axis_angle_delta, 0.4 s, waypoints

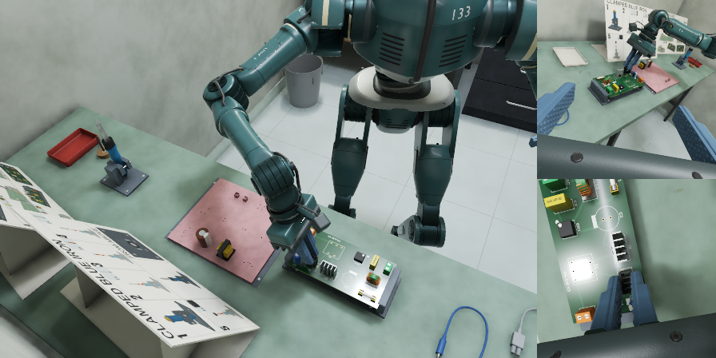R 557 -193 866, 12 32 -94, 94 -34 0, 12. L 423 218 1039, 37 -90 -24, -91 -40 10, 110. Base. Camera 970 -136 1562, -64 -19 -74, -20 98 -8

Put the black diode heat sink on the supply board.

right position: 0.0 0.0 -0.8; gripper: 0.0
base: 0.0 0.0 0.0
